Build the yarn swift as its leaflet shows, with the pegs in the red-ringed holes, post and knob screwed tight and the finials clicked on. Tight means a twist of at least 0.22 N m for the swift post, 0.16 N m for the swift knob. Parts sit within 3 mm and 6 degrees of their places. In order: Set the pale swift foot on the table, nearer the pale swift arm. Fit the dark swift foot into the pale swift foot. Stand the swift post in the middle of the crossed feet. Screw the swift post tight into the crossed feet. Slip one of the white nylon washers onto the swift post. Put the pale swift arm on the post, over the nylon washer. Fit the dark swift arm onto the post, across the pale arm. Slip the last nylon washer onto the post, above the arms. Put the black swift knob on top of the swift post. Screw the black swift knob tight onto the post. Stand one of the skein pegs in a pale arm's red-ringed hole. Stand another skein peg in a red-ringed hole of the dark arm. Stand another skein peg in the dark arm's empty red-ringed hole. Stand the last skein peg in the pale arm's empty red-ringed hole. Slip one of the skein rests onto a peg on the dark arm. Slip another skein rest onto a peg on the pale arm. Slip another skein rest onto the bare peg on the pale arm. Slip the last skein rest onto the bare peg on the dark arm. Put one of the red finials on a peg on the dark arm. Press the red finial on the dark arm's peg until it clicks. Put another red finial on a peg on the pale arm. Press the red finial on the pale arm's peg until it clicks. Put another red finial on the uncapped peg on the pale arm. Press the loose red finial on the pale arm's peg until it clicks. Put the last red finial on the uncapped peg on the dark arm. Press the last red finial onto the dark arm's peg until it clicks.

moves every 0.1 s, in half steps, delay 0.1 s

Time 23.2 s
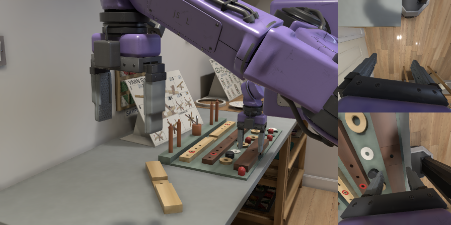C514 R574610556500600500589500454062e636513593 L485535379500600500578500438094e551518344

R500552500
R500534500500500500500
R500518500
hold
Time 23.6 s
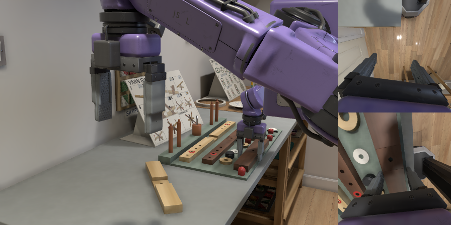C514 R574617556500600500589500454062e634517593 L485535380500600500578500438094e551518344

R502502499500500500460
R500500500500500500460
R500500500500500500460
R500500500500500500490
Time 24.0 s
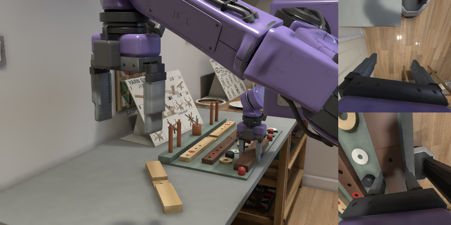C514 R574617556500600500589500454050e634518593 L485535379500600500578500438094e551518344

R500500500500500500490
R500500500500500500490
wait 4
R500480500
R493462496500502500500
R465440481499508498500
R432432461499518498500e467542501
R399438440499526496500
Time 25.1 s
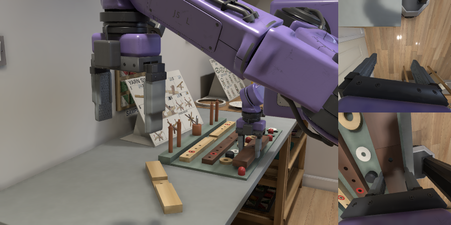C514 R570611554500600500587500451050e633517594 L485535380500600500578500438094e551518344

R376456426499530496500
R364472419497534497500
R357482417498534499500
R354484415498536499500e350602456
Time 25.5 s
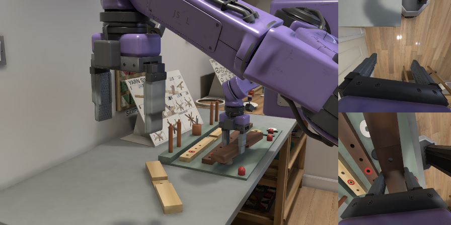C514 R554606545502600499579497439050e623530593 L485535380500600500578500438094e551518344

R356486413499536498500e346586445
R355488411498536499500e348570436
R355490411498536499500e350552429
R356492413498536499500e356538421
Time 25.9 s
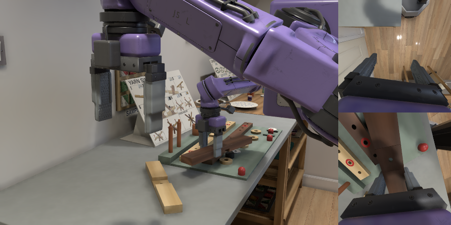C514 R530604531503600497564495423050e595547584 L485535380500600500578500438094e551518344

R356496413498536499500e362526413
R356500413498536501500e368516405
R356506413498536501500e377508398
R356510415498536501500e385502390
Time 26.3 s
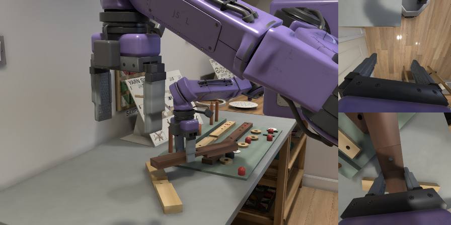C514 R511604520504600495551494414050e579550574 L485535380500600500578500438094e551518344

R356514415496536501500e390492380
R359518416496536501500e398484371
R364522419496536501500e404472365
R384522432498530501500e422466377
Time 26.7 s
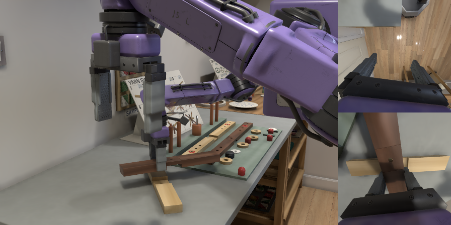C514 R489606507504600493534492406050e561549557 L485535380500600500578500438094e551518344

R412518449499522502500e441468398
R445512470499514502500
R471506488
R489504497
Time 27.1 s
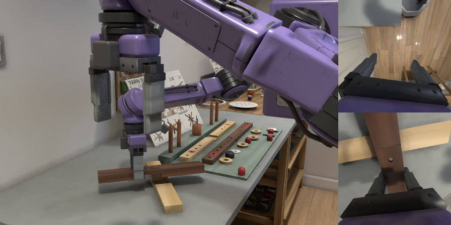C514 R476609499503600491523491403050e550545540 L484535379500600500578500438094e551518344

hold
hold
hold
R501510502
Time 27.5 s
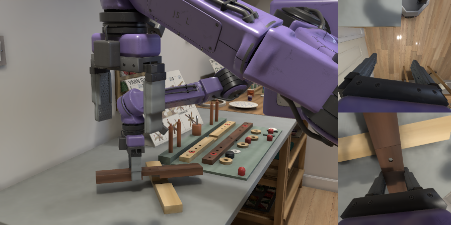C514 R475610499502600491522491403050e550544539 L485535379500600500578500438094e551518344

R501520504
R501526504501500498500
R501522502
R499514502
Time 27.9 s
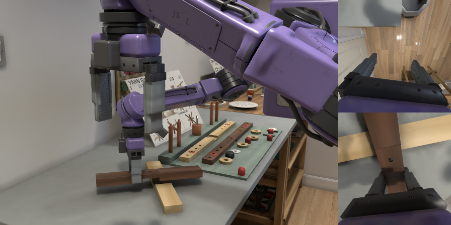C514 R475612499502600491522491403050e550544538 L485535380500600500578500438094e551518344

R499506502
R500502506
R500502506502502501500
R504508507510500499500
